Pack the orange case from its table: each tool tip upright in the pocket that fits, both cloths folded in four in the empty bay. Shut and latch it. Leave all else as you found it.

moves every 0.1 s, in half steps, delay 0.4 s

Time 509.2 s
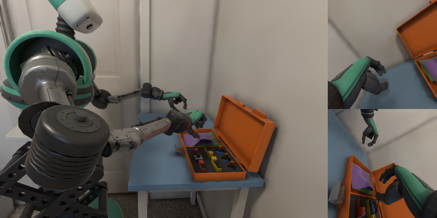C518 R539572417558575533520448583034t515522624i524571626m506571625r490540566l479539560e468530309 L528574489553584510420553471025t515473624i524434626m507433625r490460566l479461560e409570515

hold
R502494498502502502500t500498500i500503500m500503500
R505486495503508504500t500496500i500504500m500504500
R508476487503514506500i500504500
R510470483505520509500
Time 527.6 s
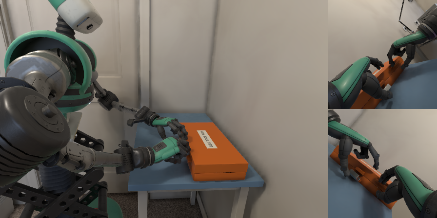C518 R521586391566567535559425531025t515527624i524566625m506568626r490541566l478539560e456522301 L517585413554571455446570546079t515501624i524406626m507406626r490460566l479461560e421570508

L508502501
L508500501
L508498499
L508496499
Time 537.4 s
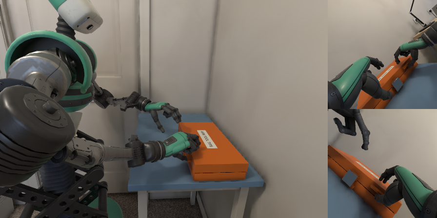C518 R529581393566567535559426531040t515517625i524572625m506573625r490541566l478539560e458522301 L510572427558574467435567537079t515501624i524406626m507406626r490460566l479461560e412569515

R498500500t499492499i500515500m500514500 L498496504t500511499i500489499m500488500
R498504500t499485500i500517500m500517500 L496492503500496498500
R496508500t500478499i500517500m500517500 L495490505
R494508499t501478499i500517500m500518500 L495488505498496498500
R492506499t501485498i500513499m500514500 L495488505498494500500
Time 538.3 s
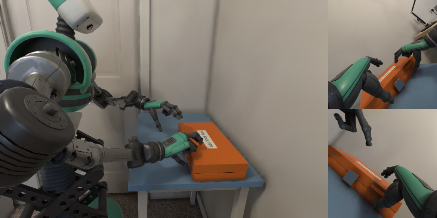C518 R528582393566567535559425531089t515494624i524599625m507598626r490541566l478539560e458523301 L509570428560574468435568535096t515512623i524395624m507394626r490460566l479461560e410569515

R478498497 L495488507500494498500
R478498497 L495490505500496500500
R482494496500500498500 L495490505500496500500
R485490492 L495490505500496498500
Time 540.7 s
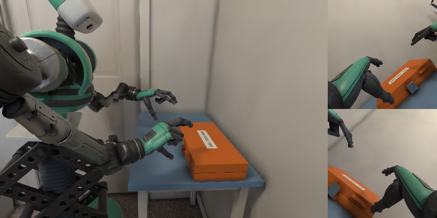C518 R516564379577548541543413523096t515488623i524606624m507606626r490541566l478539560e451501299 L503558435569570479434572521096t515512623i524395624m507394626r490460566l479461560e403573511

hold
hold
hold
hold
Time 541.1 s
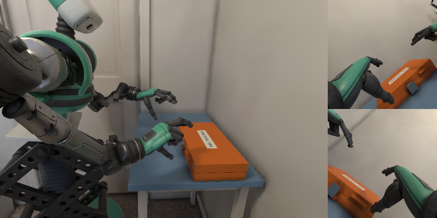C518 R516564379577548541543413523096t515488623i524606624m507606626r490541566l478539560e451501299 L503558435569570479434572521096t515512623i524395624m507394626r490460566l479461560e403573511

hold
hold
hold
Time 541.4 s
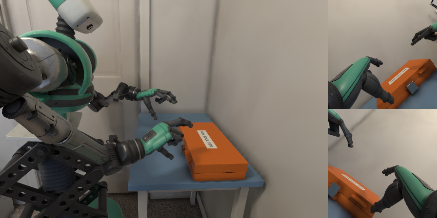C518 R516564379577549541543413523096t515488623i524606624m507606626r490541566l478539560e451501299 L503558435569570479434572521096t515512623i524395624m507394626r490460566l479461560e403573511

hold
hold
hold
hold
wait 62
done
